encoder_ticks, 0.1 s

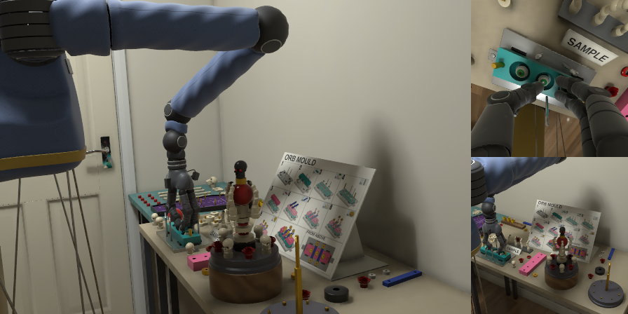R joints 91 4 -124 120 -62 -15 -88, 465 69 61, 1 -4 -100, 35 -93 4, 20, tips 0 -22 177, 15 21 178, -15 20 178. Torso joints 837. Base. Camera 50 -1443 505, 37 92 -15, 92 -38 -5
3086,2090,643,3415,1339,1880,1045,20,0,-22,177,15,21,178,-15,20,178,837,0,0,2048

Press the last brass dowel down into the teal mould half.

3086,2088,641,3414,1337,1879,1048,20,0,-22,177,15,20,178,-15,21,178,837,0,0,2048
